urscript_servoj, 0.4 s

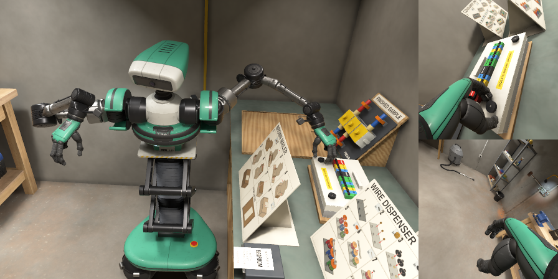R joints 89 76 -44 136 73 -114 80, 405 -294 207, 0 1 -100, 83 -56 0, 55, tips 15 12 124, 24 82 125, 6 82 125, -10 41 66, -21 39 60. L joints 71 144 -80 103 114 -40 -2, 191 705 102, 1 -1 -100, -76 -65 0, 40, tips 15 -19 124, 24 -74 125, 6 -74 125, -10 -41 66, -22 -39 59. Torso joints 187. Base. Camera 1343 206 826, -87 0 -49, -1 100 3
servoj([1.5553, 1.3316, -0.7643, 2.3730, 1.2816, -1.9919, 1.4033]) # right
rq_move(109) # right
set_thumb([0.015, 0.012, 0.124]) # right
set_index([0.024, 0.082, 0.125]) # right
set_middle([0.006, 0.082, 0.125]) # right
set_ring([-0.010, 0.041, 0.066]) # right
set_little([-0.021, 0.039, 0.060]) # right
servoj([1.2421, 2.5132, -1.4036, 1.7964, 1.9863, -0.6903, -0.0367]) # left
rq_move(148) # left
set_thumb([0.015, -0.019, 0.124]) # left
set_index([0.024, -0.074, 0.125]) # left
set_middle([0.006, -0.074, 0.125]) # left
set_ring([-0.010, -0.041, 0.066]) # left
set_little([-0.022, -0.039, 0.059]) # left
set_torso([0.187])
set_base([0.000, 0.000, 0.0000])

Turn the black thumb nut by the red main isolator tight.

servoj([1.5516, 1.3326, -0.7668, 2.3720, 1.2792, -1.9875, 1.4029]) # right
set_index([0.024, 0.081, 0.125]) # right
set_ring([-0.010, 0.041, 0.065]) # right
servoj([0.9228, 2.5441, -1.2905, 1.9480, 1.5178, -0.7050, 1.1226]) # left
set_thumb([0.015, -0.018, 0.124]) # left
set_little([-0.021, -0.040, 0.059]) # left
set_torso([0.188])
set_base([0.000, 0.000, 0.0003])
